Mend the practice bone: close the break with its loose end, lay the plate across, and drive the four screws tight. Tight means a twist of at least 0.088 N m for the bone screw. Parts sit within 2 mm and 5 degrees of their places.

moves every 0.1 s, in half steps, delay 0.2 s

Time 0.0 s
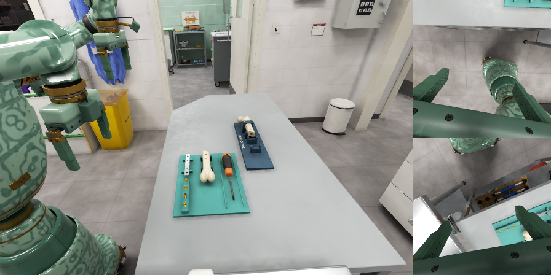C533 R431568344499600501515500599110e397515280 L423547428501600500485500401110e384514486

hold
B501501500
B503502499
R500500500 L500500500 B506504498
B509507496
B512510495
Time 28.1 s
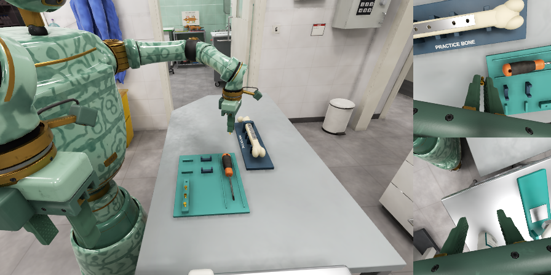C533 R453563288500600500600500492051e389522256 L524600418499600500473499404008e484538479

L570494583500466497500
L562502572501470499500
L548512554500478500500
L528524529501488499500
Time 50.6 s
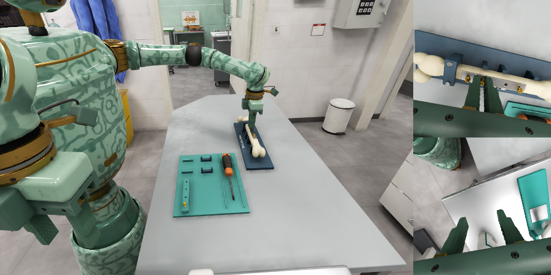C533 R453563288500600500600500492051e389522256 L543609434500600500503500400008e485543477

hold
L500498500500500500507
hold
hold
L499500501
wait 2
L499496501
L497480500
L496462496500502500506
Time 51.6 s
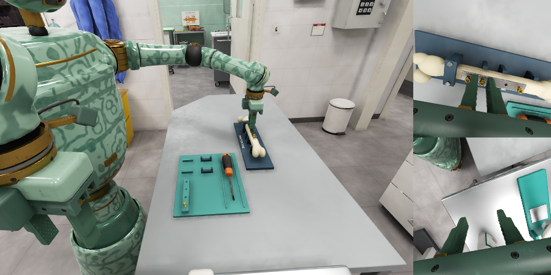C533 R453563288500600500600500492051e389522256 L543609434500600500503500400015e485543477

L484458476500508500500
L467468453500514500500
L451484432500522500500
L444498420499526501500
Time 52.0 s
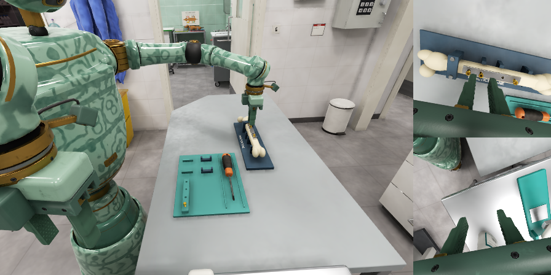C533 R453563288500600500600500492051e389522256 L541602430500600500499500400021e485539477

L441504414499528501500
L438506411500528500500
L438504411500530500500
L439504413499530501500
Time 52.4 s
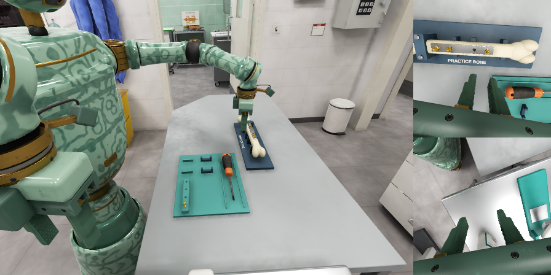C533 R453563288500600500600500492051e389522256 L529602413500600500480500402021e487540472

L439506413499528501500
L439506413500528500500
L439504413500528500500
L438504414500528500500
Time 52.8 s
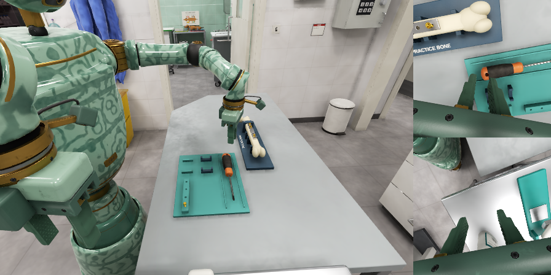C533 R453563288500600500600500492051e389522256 L516603394500600500459500409021e489540461

L438504414499528501500
L441504414499528501500
L441504411499528499500
L439506413499528499500
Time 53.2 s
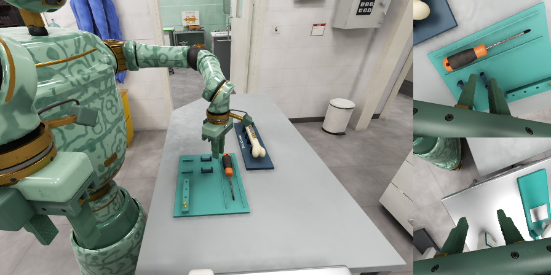C533 R453563288500600500600500492051e389522256 L502604376500600500441500419021e490541446

L439506413500528500500
L441504414499528501500
L442506418497528500500
L448512427499524499500
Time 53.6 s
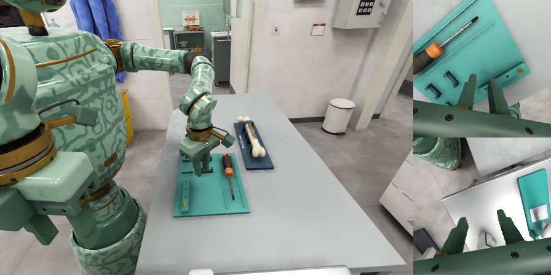C533 R453563288500600500600500492051e389522256 L489605357500600500425500433021e488543428

L466524452500516500500
L485530478
L497520494
L499508501
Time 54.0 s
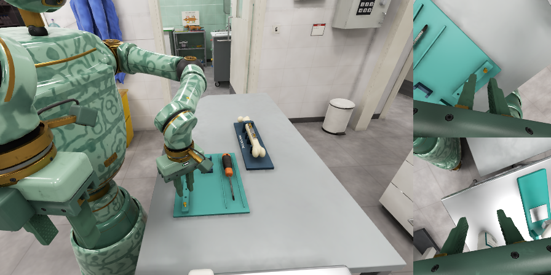C533 R453563288500600500600500492051e389522256 L479609344500600500416500445021e484547416

hold
hold
hold
L500508500
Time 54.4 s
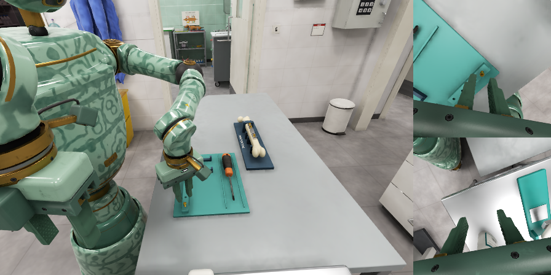C533 R453563288500600500600500492051e389522256 L479611343500600500416500445021e483547417

L499518501
L499524501
L499524501
L499522501
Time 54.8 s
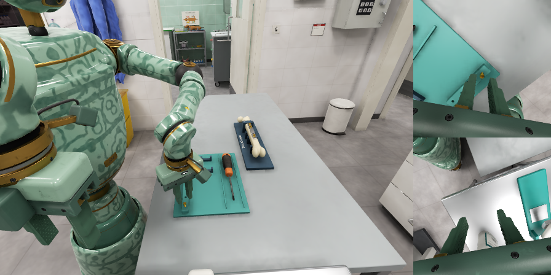C533 R453563288500600500600500492051e389522256 L479614344500600500416500445021e483550417

L499520501
hold
hold
hold
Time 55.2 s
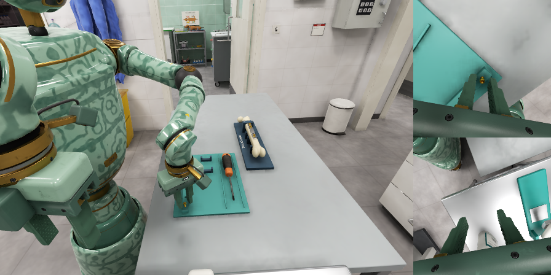C533 R453563288500600500600500492051e389522256 L479618344500600500416500445021e483552416

L500500500500502500485
hold
hold
L499498501
hold
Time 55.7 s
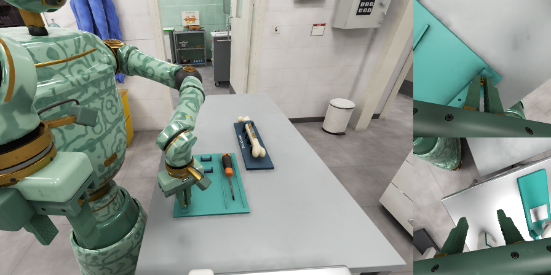C533 R453563288500600500600500492051e389522256 L479618344500600500416500446008e482552416

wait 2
L500488500
L500476500
L499466501
L499460501
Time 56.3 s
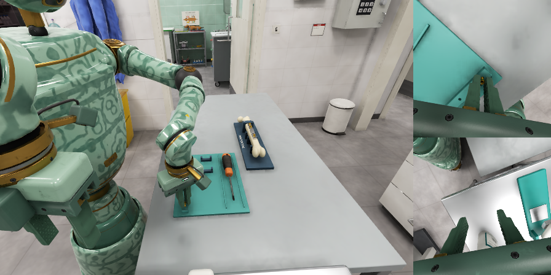C533 R453563288500600500600500492051e389522256 L479617344500600500416500446008e483551416

L503450506500498500500
L509444514500494500500
L529456539500486500500
L550474564500476500500
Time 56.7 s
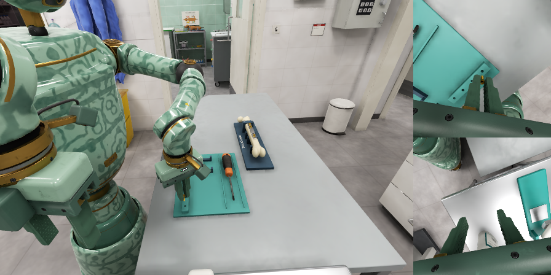C533 R453563288500600500600500492051e389522256 L480608344500600500417500445008e485544418

L562486580500470500500
L565492586500470500500
L566494587500468500500
L566494587501468501500
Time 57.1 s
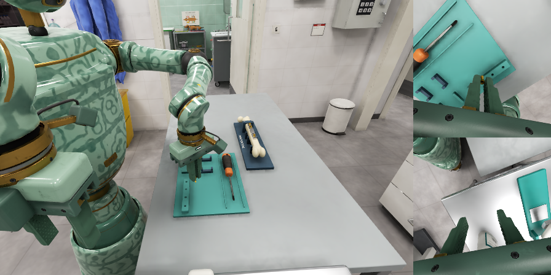C533 R453563288500600500600500492051e389522256 L491602358500600499428500431008e489540434

L566494587501468501500e504500572
L568494586500468500500
L566494587500468500500
L565494586501468499500
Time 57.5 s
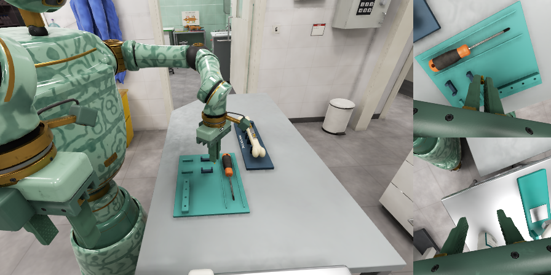C533 R453563288500600500600500492051e389522256 L506601377500600499446499416008e490539451

L566494587501468499500
L568494586500468500500
L568494586500468500500
L568494586500468500500
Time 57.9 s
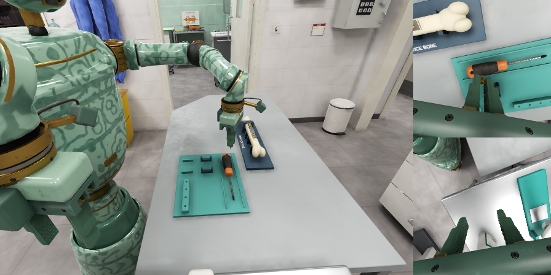C533 R453563288500600500600500492051e389522256 L521600395500600499468499405008e489538463

L568494586501470499500
L565496583501470499500
L552504568500474500500
L540514551500480500500
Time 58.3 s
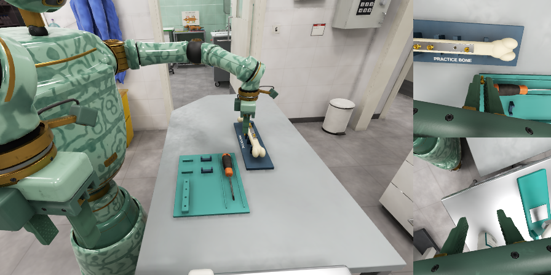C533 R453563288500600500600500492051e389522256 L536599413500600499490499400008e487538469

L522524529501490499500
L509528511501496499500
L501518501
hold
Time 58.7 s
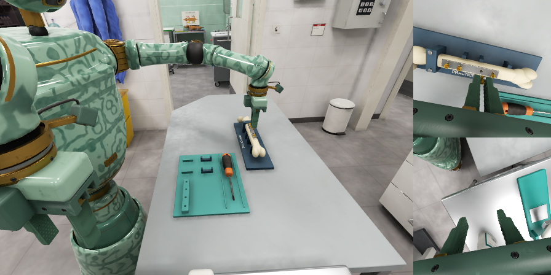C533 R453563288500600500600500492051e389522256 L543603423500600499503499400008e487541470

hold
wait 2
L499500501
L499504501
L497506500
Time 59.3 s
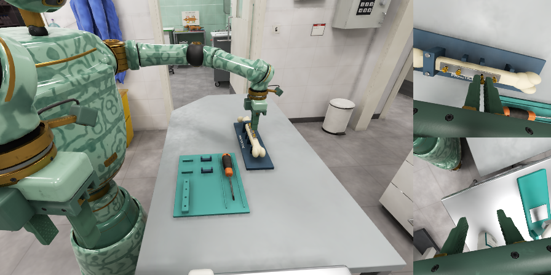C533 R453563288500600500600500492051e389522256 L543605423500600499503499400008e487541470

L497506500
L499506501
L499506501
L499506499
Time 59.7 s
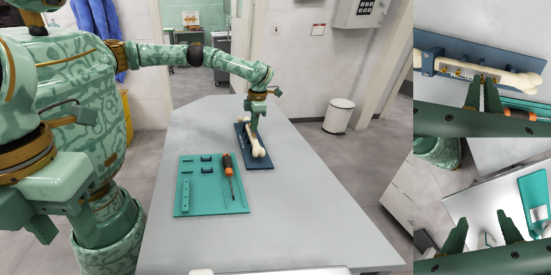C533 R453563288500600500600500492051e389522256 L543606423500600499503499400008e487542470

L499506499
L499506501
L499508501
hold
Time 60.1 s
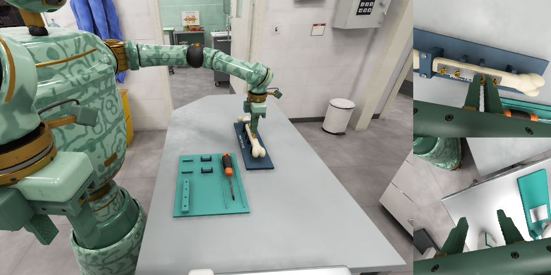C533 R453563288500600500600500492051e389522256 L543608423500600500503500400008e487543470

L500502500
hold
hold
hold
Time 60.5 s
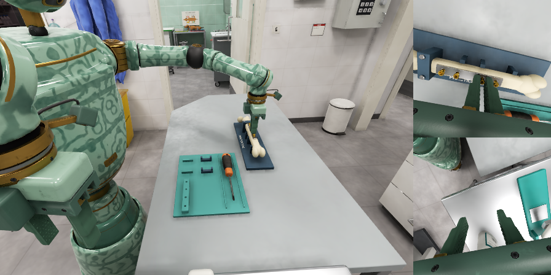C533 R453563288500600500600500492051e389522256 L543609423500600499503499400008e487543470

L499498501500500500507
hold
hold
hold
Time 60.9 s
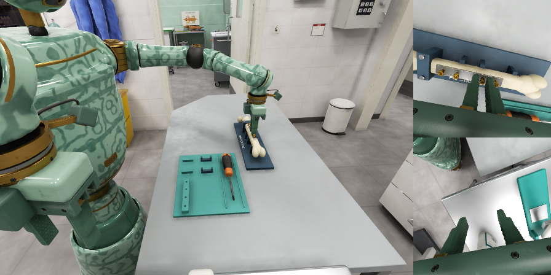C533 R453563288500600500600500492051e389522256 L543609423500600499503499400015e487543470

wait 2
L500478500
L499456499
L496442499499504499500
R500500503 L491438497496512496540
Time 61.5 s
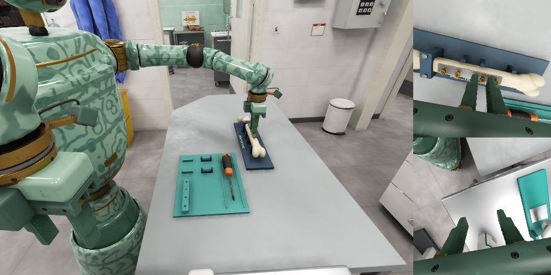C533 R453563288500600500600500492051e389522256 L543604423500600499503499400015e487541470

R510508518 L483440495490528493540
R522516538 L474448489484544488531
R536526561 L470456488481552485500
R546534576 L468462487478554485500
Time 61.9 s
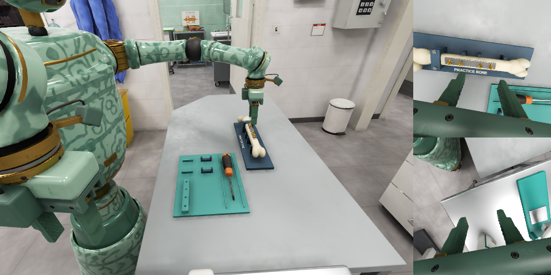C533 R455565292500600500600500492051e393522256 L540592421505600492483493402060e485537478

R553538583 L467464485478556485500
R554538586 L464464486480556484500
R554538586 L464464486480556484500
R554540586 L461464486478556485500
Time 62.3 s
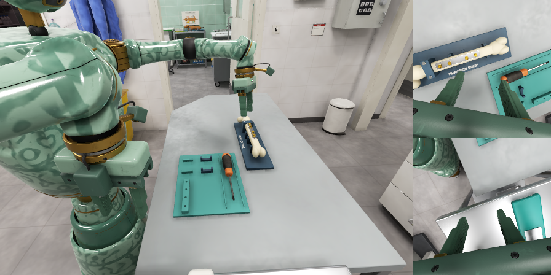C533 R466573309499600500600501492051e411523262 L533584418510596474444483419060e479538488

R554540586 L461464486478556485500
R554540586 L461464486478556485500
R555538585500500497500 L461462486480556486500
R555540585 L461462486480558484500
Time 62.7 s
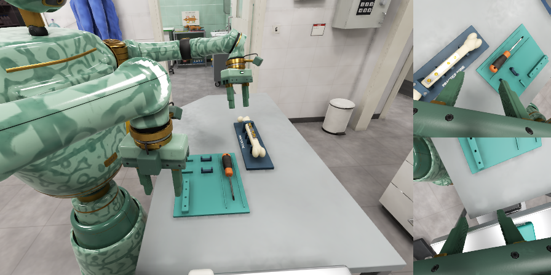C533 R478581327499600500600501492051e429527274 L525576415506589455414481452060e474540495

R554540586 L460462487480558484500
R554538586 L460462487480556484500
R555538585 L460462487478556485500
R552536579 L460464490480554486500
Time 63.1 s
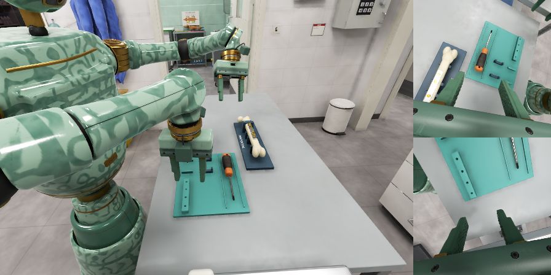C533 R489590345499600500600501492051e443532290 L516568413495582442401489494060e472542497

R540528562 L467472491484544488500
R527520542 L476478494487534490500e501496499
R513510521 L484488496493518496500
L496494499499506499500
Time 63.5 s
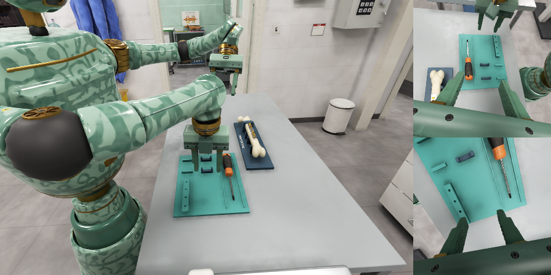C533 R498596359499600500600501492051e450536305 L510562411481575436404499527060e472542497

L499500499
hold
hold
hold
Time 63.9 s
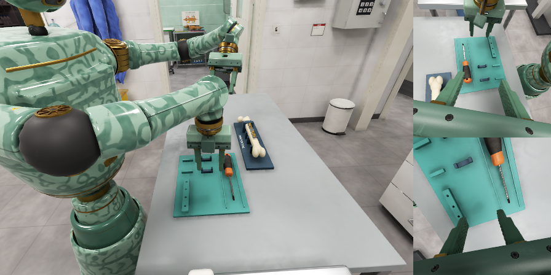C533 R499597360500600500600500492051e451536306 L509561411480575436405500530060e472542497

R499498499
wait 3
B500500505
B500500519
R499498501 B500500536
B500500546
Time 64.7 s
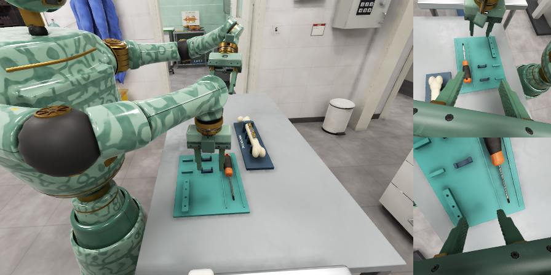C533 R499597361500600500600500493051e452536307 L509561412481575436404500529060e470542499

B500500542
B500500526
hold
hold
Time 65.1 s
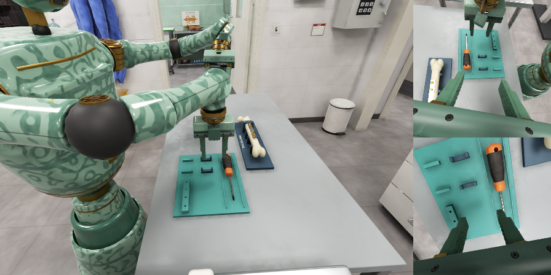C533 R502596376500600500600500505051e462536316 L506561428489574434401500517060e457542509

hold
hold
hold
R511514502
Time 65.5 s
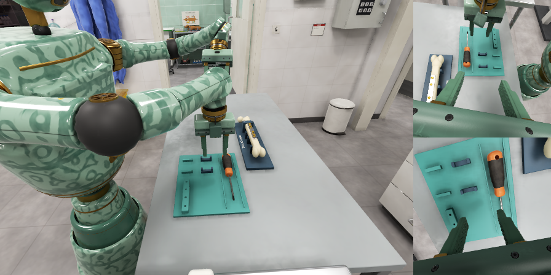C533 R502597376500600500600500505051e462536316 L506561428489575434401500517060e458542509

R524530506
R537548513
R544556514
R540548513
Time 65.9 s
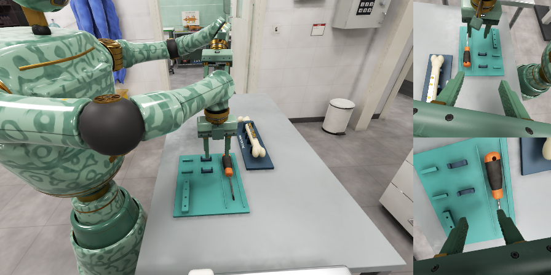C533 R506601377499600500600501505051e463540321 L506561428489575434401500517060e458542509

R529532508
R513516504
hold
R500500500
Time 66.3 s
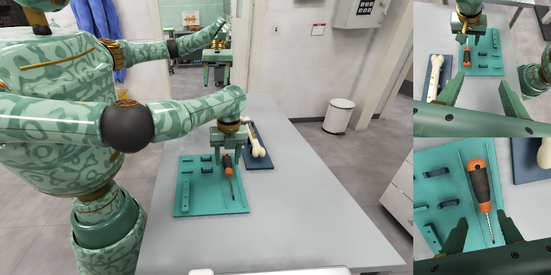C533 R513610380499600500600501505051e463545329 L506561428489575434401500517060e458542509

hold
hold
hold
R502512507
R502526513
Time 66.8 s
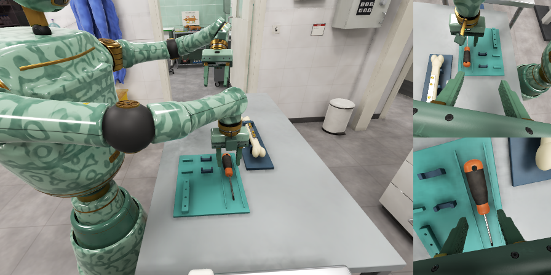C533 R514610380499600500600500505051e463545329 L506561428489575434401500517060e458542509

R500536514
R500538508500502497500
R499536504
R500528500
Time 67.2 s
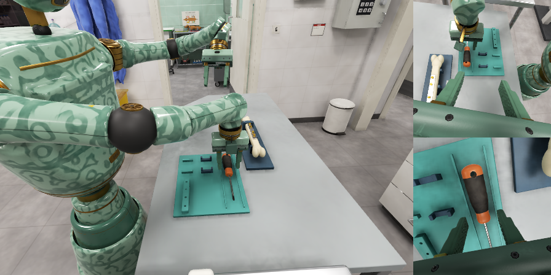C533 R514618382500600500600500505051e463549333 L506561428489575434401500517060e458542509

R499516499
hold
R500500500
R500500500500500500460
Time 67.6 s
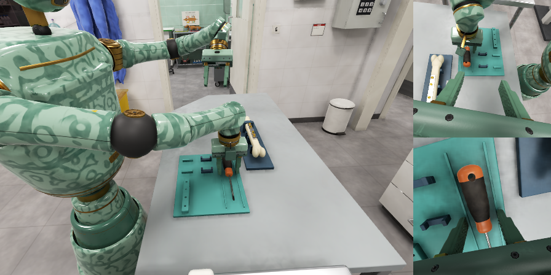C533 R514622382500600500600500504051e462551333 L506561428489575434401500517060e458542509

R499500501500500500460
R499498499500500500463
hold
R500498500
